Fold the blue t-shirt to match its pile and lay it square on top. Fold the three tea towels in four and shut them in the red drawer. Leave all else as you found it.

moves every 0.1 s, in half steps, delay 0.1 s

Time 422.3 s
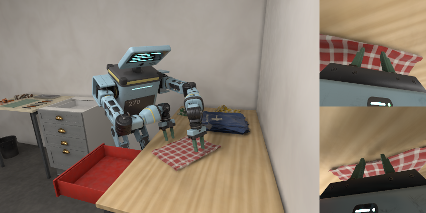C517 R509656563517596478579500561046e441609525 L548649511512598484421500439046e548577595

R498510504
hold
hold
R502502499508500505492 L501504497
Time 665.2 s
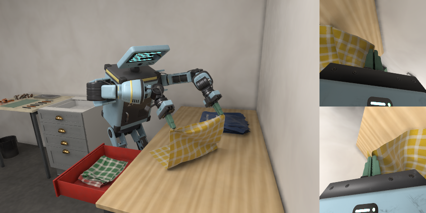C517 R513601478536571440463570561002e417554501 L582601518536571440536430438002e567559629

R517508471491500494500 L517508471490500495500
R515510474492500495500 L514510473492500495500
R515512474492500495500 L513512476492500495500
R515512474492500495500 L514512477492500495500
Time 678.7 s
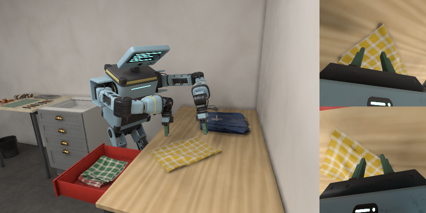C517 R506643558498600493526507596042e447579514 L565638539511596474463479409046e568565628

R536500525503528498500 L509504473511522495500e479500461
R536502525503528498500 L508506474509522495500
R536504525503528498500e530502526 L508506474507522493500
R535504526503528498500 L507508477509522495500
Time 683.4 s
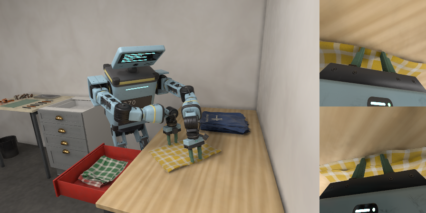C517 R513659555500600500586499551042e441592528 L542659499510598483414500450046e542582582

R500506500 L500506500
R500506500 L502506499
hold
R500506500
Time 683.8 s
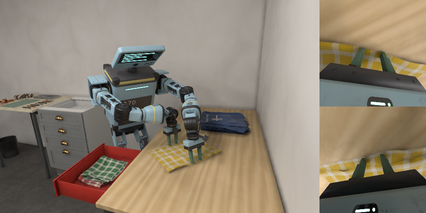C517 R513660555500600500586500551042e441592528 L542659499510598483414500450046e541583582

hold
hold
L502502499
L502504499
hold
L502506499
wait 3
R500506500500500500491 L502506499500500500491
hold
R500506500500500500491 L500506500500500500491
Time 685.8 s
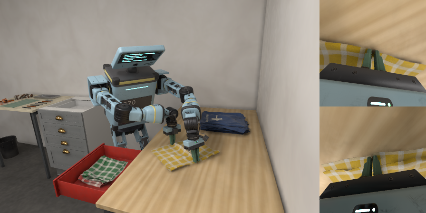C517 R513660555500600500586500551004e441592528 L542659498510598483414500449009e541583582

hold
L500506500500500500497
hold
hold
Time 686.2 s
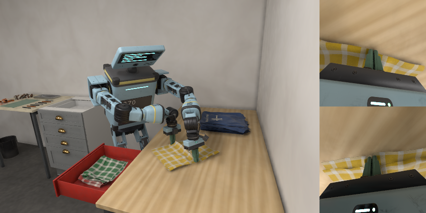C517 R513660555500600500586500551002e441592528 L542659498510598483414500449002e541583582

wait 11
R500498500 L500498500
R500490500 L500490500
R498484501 L502482499
R499480503501502502500 L501480502
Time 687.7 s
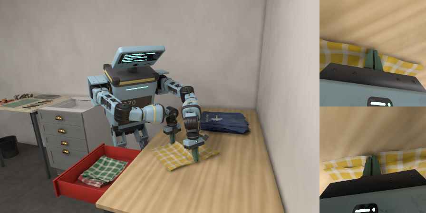C517 R513658555500600500586500551002e441591527 L542657498510598483414500449002e542581582

R499480503 L499480503
R500480500 L500478500
R500476500 L500476500
R500474500 L498474501
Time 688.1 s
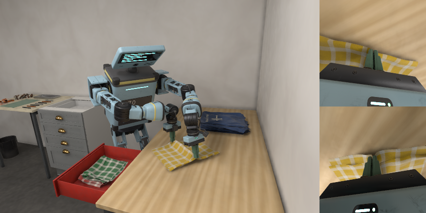C517 R513653555500600500586500550002e441589527 L542652499510598483414500449002e544578583

R500474500 L500474500
R500474500 L500472500
R500470500499500498500 L498470501
R500468500 L498470501
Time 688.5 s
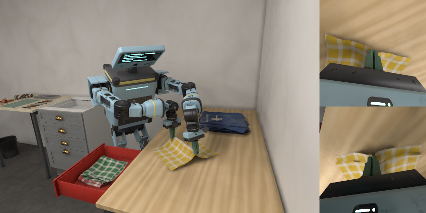C517 R513646555500600500587500550002e441586526 L542646499510598483414500449002e546575584

R500468500 L500468500
R500470500498500501500e502476496 L500468500e499476498
R502480499 L500482500
L500494500
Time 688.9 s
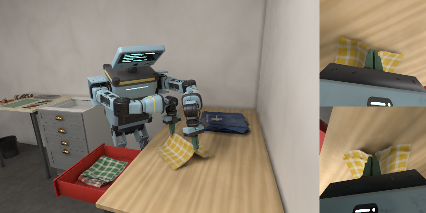C517 R513640554500600498586501550002e442581526 L542639499510598483414500449002e546571584

hold
hold
hold
hold
R498482501499500498500 L500484500
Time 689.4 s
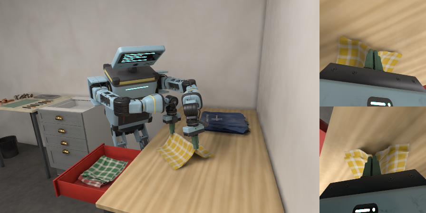C517 R513640554500600499586501550002e442581526 L542640499510598483414500449002e546571584

R499466503 L500466500
R501460502499498498500 L501458502
R501464502 L499462503
R501464502497500499500 L499464503
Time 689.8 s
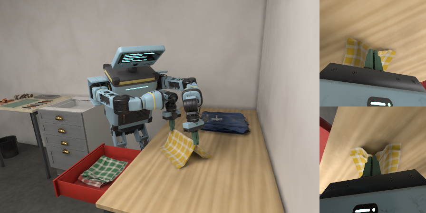C517 R513632555502600498586500551002e441577525 L542632499510598483414500449002e547567585

R501464502 L502466503
R502466503499500498500 L502468503
R505468504 L502468503502500499500
R507470503501500497500 L504468507503500498500
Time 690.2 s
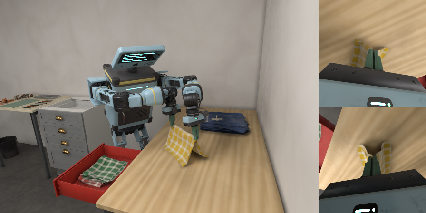C517 R514625555503600496586500551002e442574525 L542625500510598483414500449002e548564586

R509470506503500493500 L507468507504500495500
R511470510504502491500 L510470508505500492500
R515470512505502490500e498484497 L512470509505500490500e493474500
R516470514507502489500 L515472512507500489500
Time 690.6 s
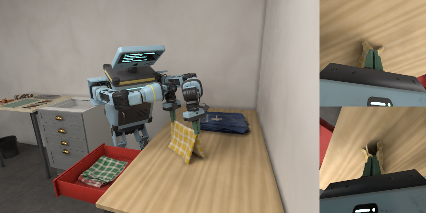C517 R516619557508600498586494550002e442572525 L544618501515598486414505449002e548560586

R517474516508502486500 L517474516508500486500
R519478516508502486500 L517478516508498486500
R519482516508502486500 L516482514509498488500
R519488516506502487500 L516488514507500489500
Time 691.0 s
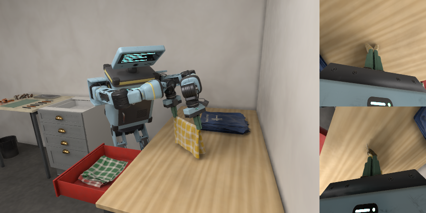C517 R520613561519598504586481548002e441570524 L548612505525596492416518450002e546555586

R518490517507502489500 L517490516505502490500
R517492520505502490500 L516490518505502490500
R520492521505502490500 L516492518505500490500
R520492521505502490500 L516494518505500490500
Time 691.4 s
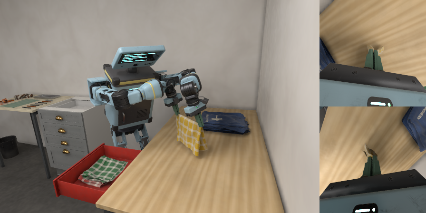C517 R524611565527596508585472545002e442572525 L551610509533594496417527451002e547552587

R520492521505502490500 L516492518505500490500
R521494522505502490500 L517492520505500490500
R522494524505504490500 L515494521505502490500
R522494524505504490500 L516496523505502490500e507484512
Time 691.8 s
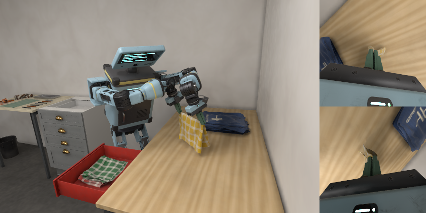C517 R529609570535593511583464542002e444573527 L555609513540591499419535453002e549551589

R522496524505502490500 L517496525505500490500
R523498526504502488500 L517496525504500491500
R522498529504502488500 L517498525504502491500
R522498529505502490500 L518496526504502491500
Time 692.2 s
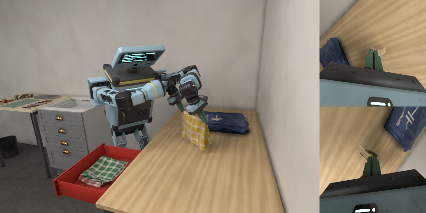C517 R533608575542590513581457540002e446574528 L559608518547588501421542455002e551548591

R523498526504502491500 L517498525505500492500
R514500515501502495500e507496507 L512500516504500495500
R503500505
hold
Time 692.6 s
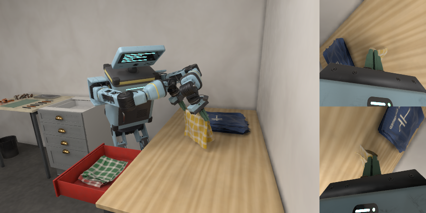C517 R537608579546587515579452538002e448575530 L562607522551586503423547457002e554547594

hold
hold
hold
B499499495
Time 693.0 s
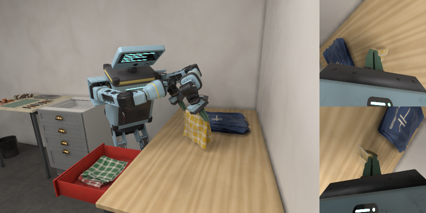C517 R537608579546587515579452538002e448575530 L562608522551586503423547457002e554547594

B497498485
B495496474
B494494463
B492492453
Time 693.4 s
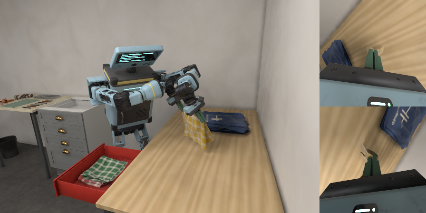C517 R532608574547587512581452533002e442575531 L553608516551586501421547461002e550547590

B490490444
B489489437
B488489431
B486489427
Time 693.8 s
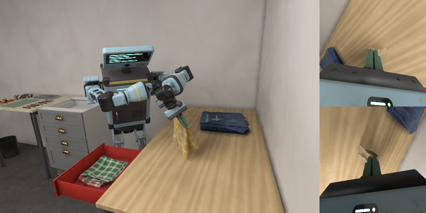C517 R514608560549587503586452518002e419575533 L524608499550586492415547476002e536547573

B486488425
B486488424
B486488424
B487488427
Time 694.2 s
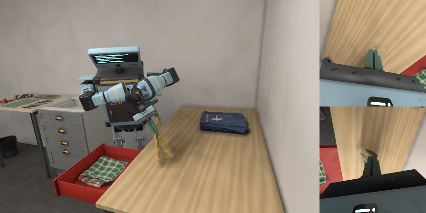C517 R484608546548587491587452495002e382575546 L478608484546586479412547499002e506547551

B488489432
B489490438
B490491445
B492492454
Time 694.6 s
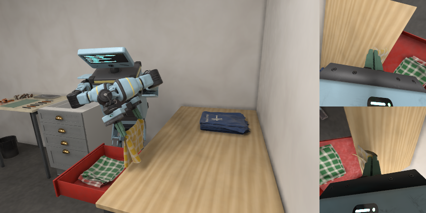C517 R462608541546587482585452480002e364575557 L446608481542586471413547515002e487547543

B494494463
B496496474
B497498485
hold
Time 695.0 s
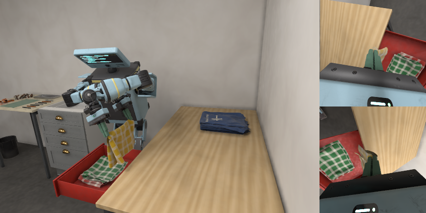C517 R449608540543587478583452471002e352575568 L427608482539586467415547523002e472547539

hold
hold
hold
hold
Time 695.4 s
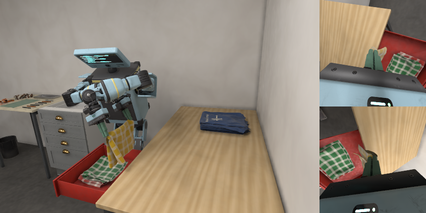C517 R449608540543587478583452471002e352575568 L427608482538586467415547524002e472547539

hold
hold
hold
hold
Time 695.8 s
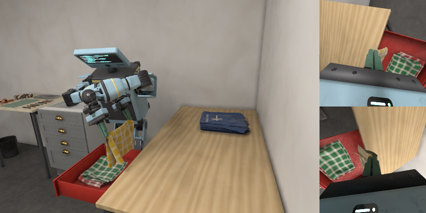C517 R449608540543587478583452471002e351575568 L426608482538586467415547524002e471547539

hold
hold
hold
hold
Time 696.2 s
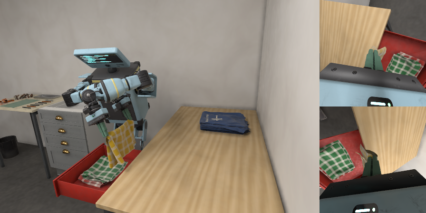C517 R449608540543587478583452471002e351575569 L426608482538586467415547524002e471547539

hold
hold
hold
hold
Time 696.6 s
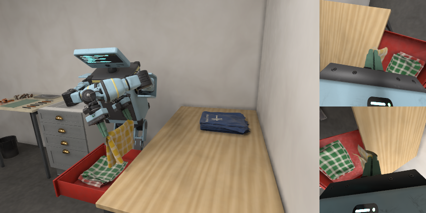C517 R449608540543587478583452471002e351575568 L426608482538586467415547524002e471547539

hold
hold
hold
hold
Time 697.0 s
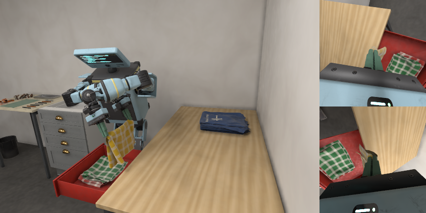C517 R449608540543587478583452471002e351575568 L426608482538586467415547524002e471547539

hold
hold
hold
hold
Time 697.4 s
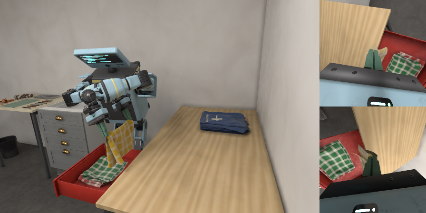C517 R449608540543587478583452471002e351575568 L426608482538586467415547524002e471547539

hold
hold
hold
hold
hold
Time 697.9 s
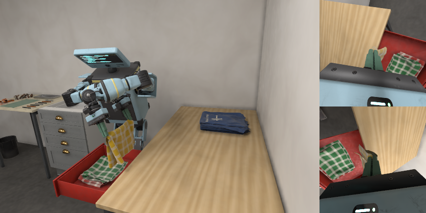C517 R449608540543587478583452471002e351575568 L426608482538586467415547524002e471547539

hold
R495512503 L490512504
R490524504 L481524507499500498500
R488528503501500497500 L477528509
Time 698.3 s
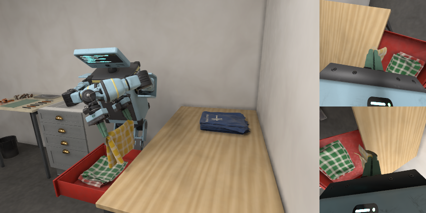C517 R449609540543587478583452471002e351575569 L426609483538586467415547524002e471547539

R490528506 L480526510
R491530505 L484528508499500498500
R493530504499500498500 L487530506
R496530505 L491530505499500498500
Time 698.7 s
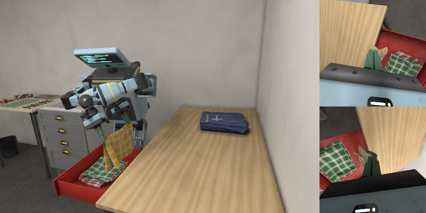C517 R446616541544587478582451471002e347581569 L421616485540585466416549523002e466552538

R498532504501500497500 L496532505498500497500
R499532503501500497500 L498532504
R501534502498500497500 L499534503499500498500
R501534502498500497500e493516504 L502534503498498497500
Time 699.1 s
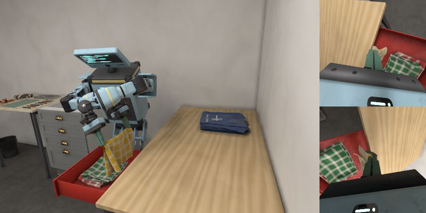C517 R446622542546586478581449471002e346585570 L420622486541584465416550522002e465555538

R500536504500500496500 L504536502
R500536504500500496500 L501536502500500496500e488514500
R501536502498500497500 L501536502500500496500
R501532502498500497500 L501532502498500497500
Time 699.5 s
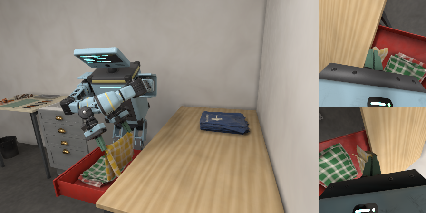C517 R446630543548584477580447472002e344590571 L421630486544583465418552521002e463559537

R501530502498500497500 L504530502498500497500
R501530502500500496500 L505530501498500497500
R503528501500500496500 L506530499498498497500
R503528501498500497500 L508528498500498496500
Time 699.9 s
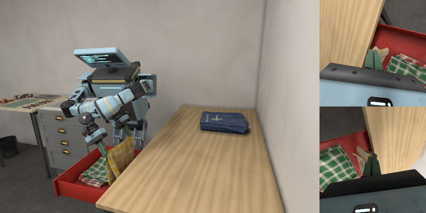C517 R446638543551583476578444472002e343596573 L421638487546581464419555520002e461564537

R503526501498500497500 L508524498500500496500
R501524502498500497500 L507522500498500497500
R500518500498500497500e495508503 L503518501498500497500
R497516502500500496500 L498516501498500497500
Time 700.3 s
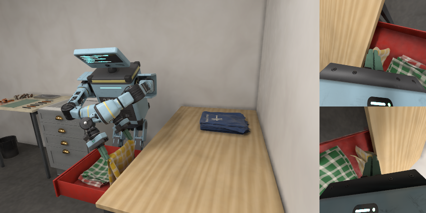C517 R447643543553581475577442473002e343599574 L423643486549579463420557519002e460566537

R495514503500500496500 L497514502
R491512505 L495512503499500498500
R491510505499500498500 L493510504500500496500
R489508505498500497500 L490508504
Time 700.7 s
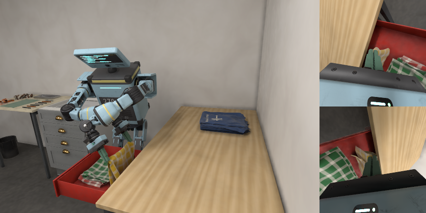C517 R446646544555580474575440474002e340601575 L422646487550578463421559518002e458569537

R487506506 L490508504499498498500
R485506507 L487506506
R485504507499500498500 L485504507499500498500
R483504506 L484502505
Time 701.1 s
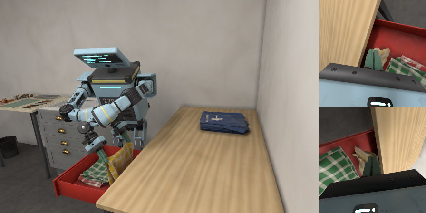C517 R443648545556578473574438474002e336604577 L419648488552577463422561517002e454571538

R481504507 L483504506499500498500e478500506
R481504507502500499500 L481504507
R482502509 L483502506
R482504509 L484504508
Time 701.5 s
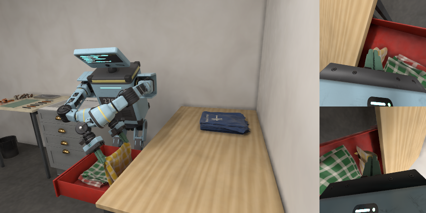C517 R439649547557578473574437474002e332604578 L416648489553576462423561517002e450571539

R481504507 L484504508
R481504507e479498504 L481504507
R481504507e480496503 L481504507
R482502509 L482504509
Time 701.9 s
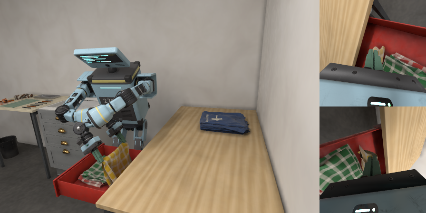C517 R434650549557578474574437474002e327604580 L412649491552576462423561517002e446573540

R481502507 L482502509
R482504509 L479502508
R481504507 L481502507
R482502509 L479502508
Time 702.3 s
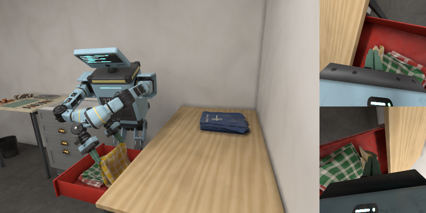C517 R430650550557578474574437474002e323605581 L407650493553576462423561517002e442575542

R482502509 L481502507
R489502505 L489502505
L497502502
R500500500
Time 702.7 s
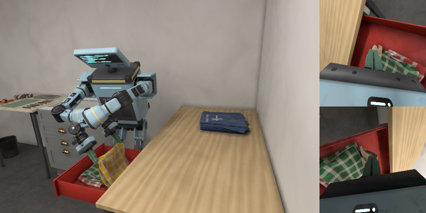C517 R427651552557578474574437474002e320605583 L404650494553576462423561517002e440576543

L500500500
hold
hold
hold
hold
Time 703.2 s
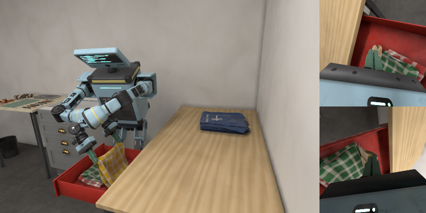C517 R427651552557578474574437474002e320605583 L404650494552576462423561517002e440576543

hold
R487502506 L489502505
R476506510 L477506509502500499500
R471508511 L471508511
R471508511e474496511 L471508511
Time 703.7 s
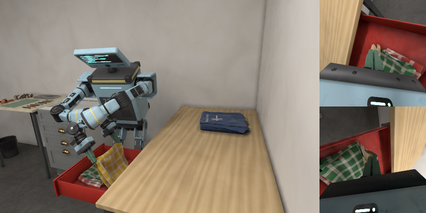C517 R423652553557578473574437474002e316606585 L400651496553576463423561517002e436578545

R473510509 L474510511
R475510508499500503500 L476510510501502502500
R476512510 L475510508
R476512510501500502500 L475512508499500503500
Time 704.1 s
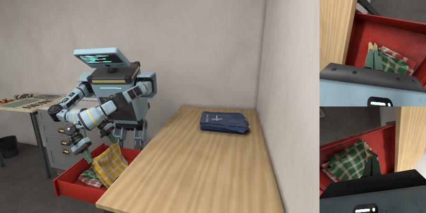C517 R417654555556578473574438474002e311606588 L394654498552577463423561518002e431581548

R476514510502500503500 L474514511500500504500
R476514510503500505500 L476514510500502504500
R477516509503502505500 L477516509503502505500
R477518509502502508500 L478518506504502507500
